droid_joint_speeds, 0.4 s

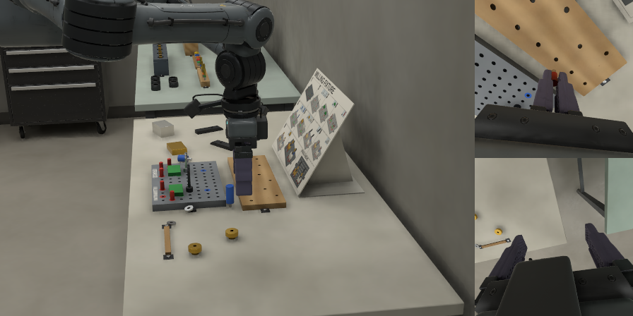R joints 75 67 -86 114 -83 -9 136, 401 -355 307, 0 0 -100, 0 -100 0, 94. L joints 48 43 -79 83 -65 -27 -24, 432 270 95, 1 0 -100, 57 -82 0, 10. Torso joints 675. Base. Camera 349 -1533 793, 3 93 -35, 100 -4 -2

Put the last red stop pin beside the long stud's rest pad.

[0.00, 0.00, 0.00, 0.00, 0.00, 0.00, 0.00, 0.00, -0.12, 0.31, 0.04, 0.87, -0.25, -0.22, 0.58, 1.00, 0.000, 0.000, 0.000, 0.000]
